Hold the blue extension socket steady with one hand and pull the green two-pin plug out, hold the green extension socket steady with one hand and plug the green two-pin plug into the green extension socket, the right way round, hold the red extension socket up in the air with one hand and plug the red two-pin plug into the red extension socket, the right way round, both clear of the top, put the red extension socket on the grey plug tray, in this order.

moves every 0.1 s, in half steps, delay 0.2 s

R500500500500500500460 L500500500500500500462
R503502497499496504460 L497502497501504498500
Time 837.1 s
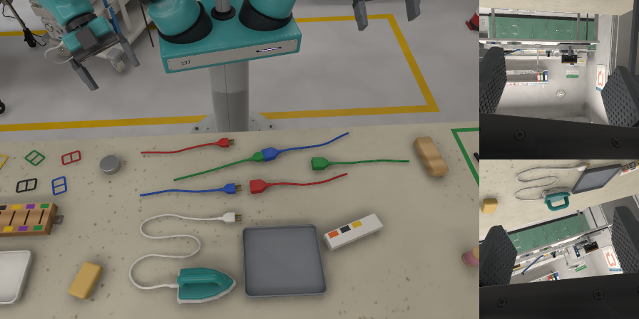C557 R429626391544573448588477542094 L576609410516558420598485509094

R506504494496488507460 L490504492502512494500
R515506488489472513500 L478508484503526486500
R523510482483456524500 L465512473503540480500
R534516476477444530500 L454516467503552473500
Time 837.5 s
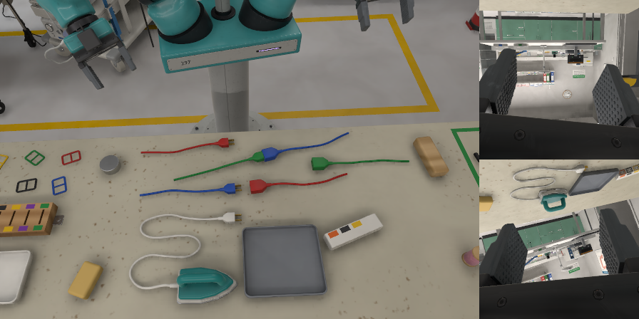C557 R430627389546574450584484553062 L573610408511558419598480499066

R539518473474434533500 L446518467502562469500
R539518473474432533500 L444520472502564469500
R536518476473438529500 L448522478500560470500
R535518478474440527500 L454520480497556472500
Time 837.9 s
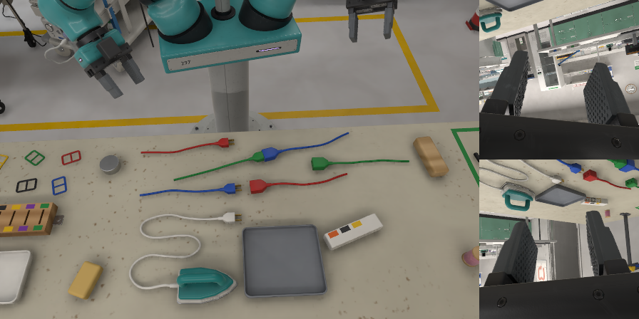C557 R438631384549577459551514585049 L562614401489560421582460458056

R537520479474436527500 L461524478495556465500
R541522478471430528500 L467530474491560457500
R544524477469426528500 L470532471488562454500
R545524479468426527500 L473534474488560454500
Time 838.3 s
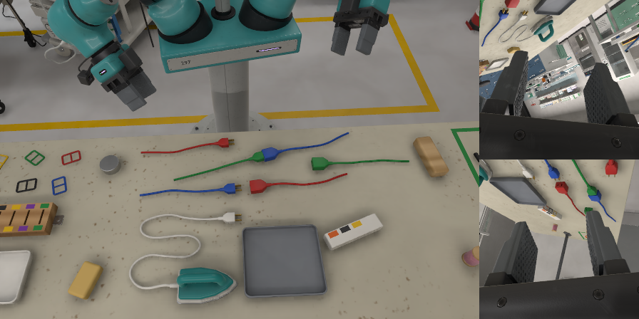C557 R446635379551579467500538592049 L553620396473563428542440432056

R545524479466426524500 L473536474486562453500
R544526481469426523500 L474536476486562455500
R546528482469424523500 L474540476485564457500
R545526486469426521500 L474538478485564459500
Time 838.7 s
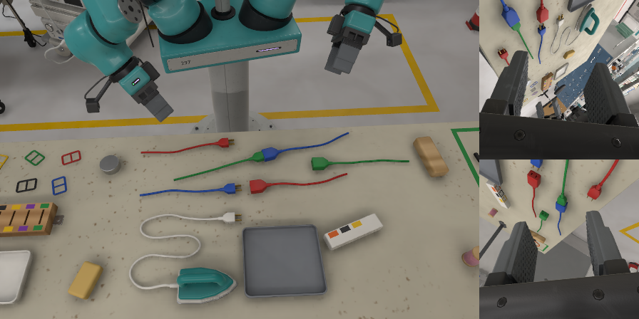C557 R456641375552582477444553564049 L547628390464568436485429432056

R546528484468424519500 L474542478483566458500
R545528486469424517500 L472540482482564460500
R547530486469422517500 L472544482483566463500
R548530491470422515500 L474542483483566463500
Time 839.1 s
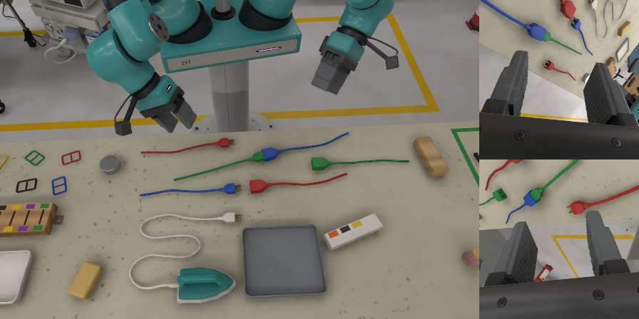C557 R466647371550586487415551509049 L541637385458574447435435461056

R548532491470422513500 L474544485483568464500
R548530491471422511500 L475544487482570466500
R547532493471422511500 L477546488481570468500
R546532495471422511500 L477546488481570470500
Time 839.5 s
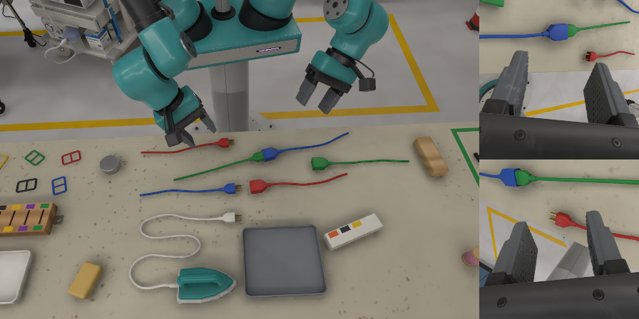C557 R477653369547588496423538449049 L536646382455580460411455509056

R546532495473420510500 L477546488482570473500
R546534497475422506500 L478546490482570473500
R547536499475420506500 L478548490481572475500
R545534498477420507500 L479548493482572477500
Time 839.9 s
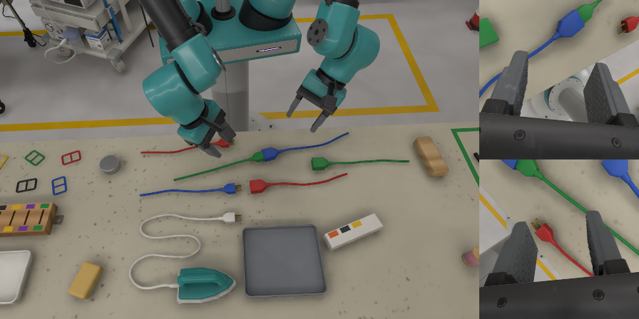C557 R487661368541591503465519408049 L531657379455585473423479560056

R542530500480428504500 L481544494486566480500
R534526501482440502500 L485536495489556483500
R525520500487456502500 L489528496491540489500
R516512501493472502500 L492516497494524494500
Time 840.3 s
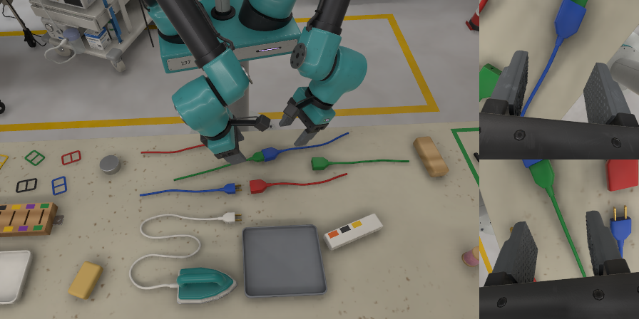C557 R496667368534593509518503402049 L527666378459590485459496591056

hold
L500500500500502500500
hold
hold
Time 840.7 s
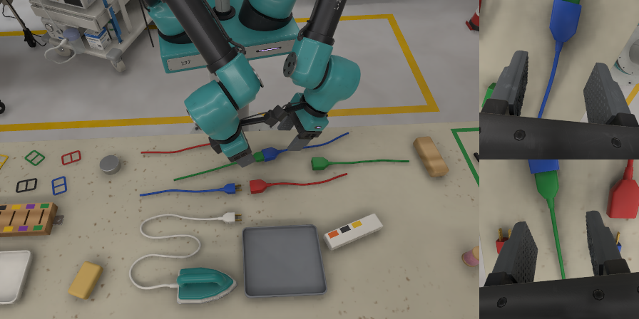C557 R498669369532594511530500405049 L526668377460591487470500595056

R507508504499500502492 L491506497499500504492
R516518510498502506500 L477514492497500508500
R525528515497504508500 L465524490496502511500
R528534518497504509500 L458530488495502515500
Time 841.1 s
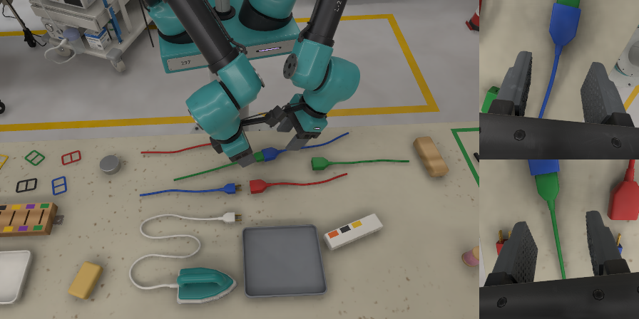C557 R499671370530595510530500404041 L523670377457589487470500595048

R524538517497504509500 L462532487495502513500
R520538515497504508500 L470532490496502511500
R512530508498502506500 L483528494
R504520501499500502460 L494520498499500502460
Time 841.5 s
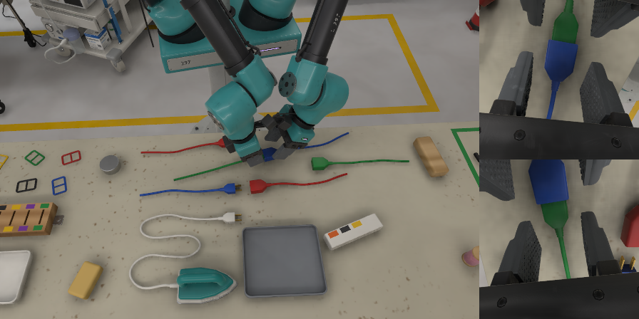C557 R504679373524597507527500404041 L515677374449585485472500596048

R500512500500500500460 L498512499500500500460
R500508500500502500463 L500508500500500500460
L500504500500500500462
hold
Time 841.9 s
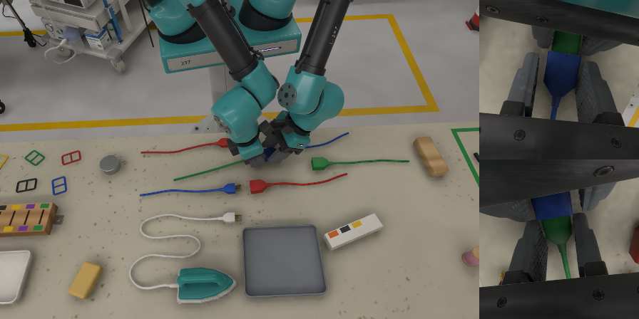C557 R505682373524597506526500403023 L514680374448584485472500596030

hold
R496502501 L504498499
R492500499 L506498500
R482500496
R474498495 L506496500
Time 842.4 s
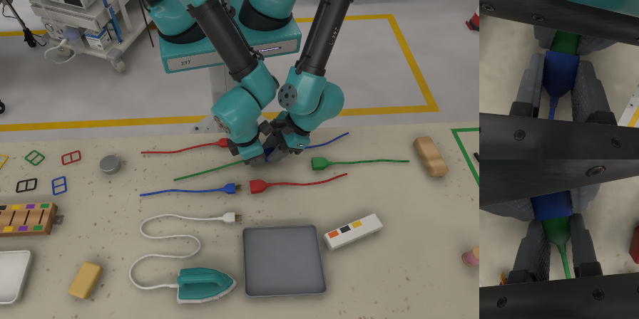C557 R505682373524597506526500403023 L514680374448584485472500596029

R468498493 L506496500
R468500493 L504498499
R477500494
R481498494 L498502499500500500511
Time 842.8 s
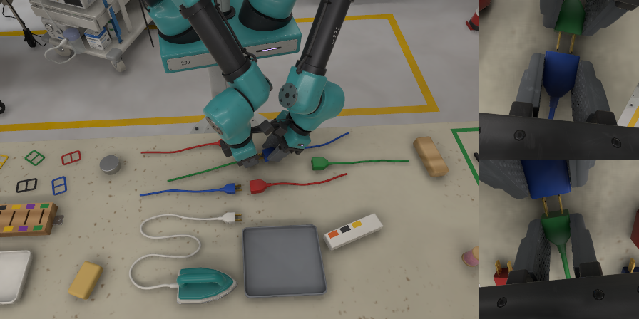C557 R500682372524597506526500403023 L515679374448584484472500596029

R487488495
R489476496 L500502500
R491460497 L500500500
R494450498 L502496501
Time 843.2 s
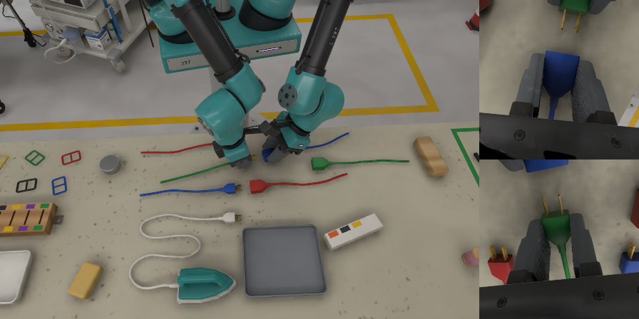C557 R496679371523597506526500403023 L515680374448584484472500596029

R508454496500502500500 L506480502
R525466496500506500500 L512466502
R544480494500512500500 L528458499501504498500
R561492494500514500500 L548460495501508496516
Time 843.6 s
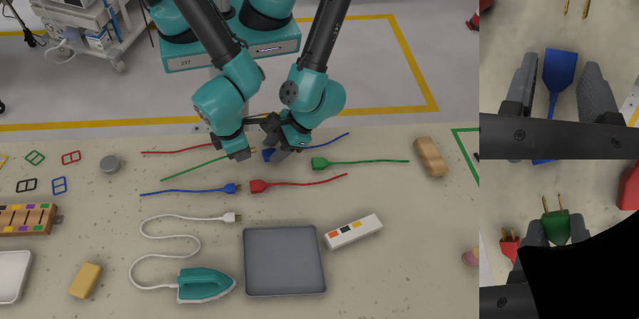C557 R498670370524597506524500403023 L516676374448584484472500596040

R568500494500516500500 L570474488502512494500
R570500494500516500500 L587490481501516492500
R568498492500516500500 L594500479501518492500
R564498492500514500500 L596502478501518490500
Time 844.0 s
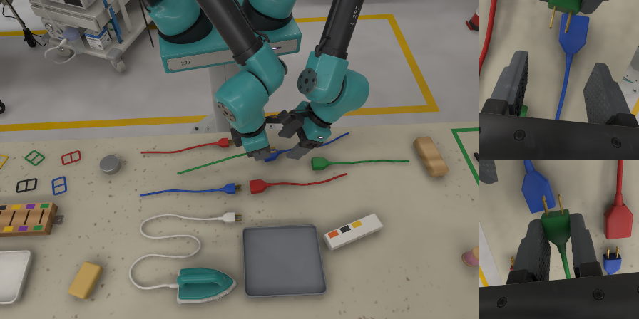C557 R512669369524597503512500401023 L530670372451586490480501598056

R548500495501512498500 L594502477501518490500
R533500496501508498500 L587502481501516492500
R518498498498504499500 L564502486500512494500
L539500490502508494500
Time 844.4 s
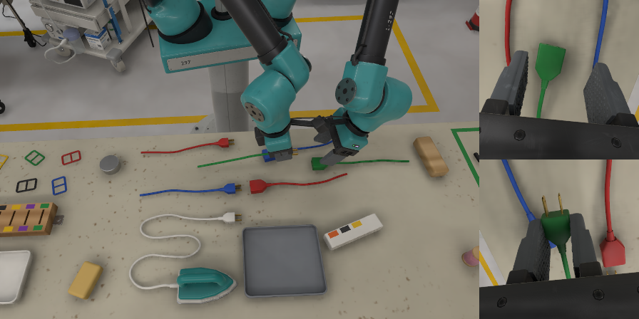C557 R523669368525597501503501400023 L551670368456590497493500600056

L519500494501504496500
hold
hold
hold
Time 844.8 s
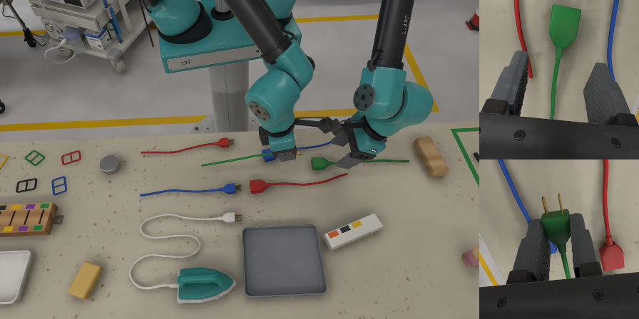C557 R524668368524597500503500400023 L556670366458591499497500600056

L500500500
R500502500 L498502499499500502490
R502504501 L489506501501500504500
R504508499 L477512500499500508500
R508512501 L464520500499498515500
R513518500 L460526501499498516500
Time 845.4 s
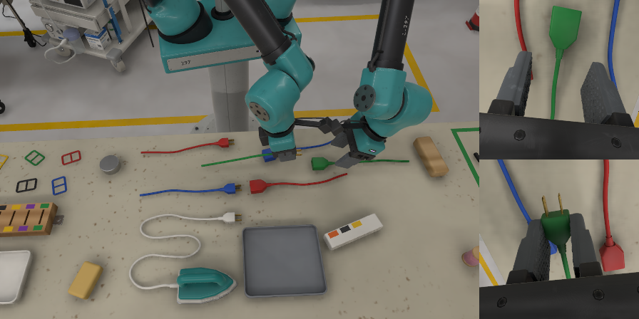C557 R524669368524597500503500400023 L555671366456590499497500600046

R513520500 L466528501499500515500
R513520500500498500500 L477526500501500509500
R513520500 L489522501501500504500
R513518500 L498516499499500502460
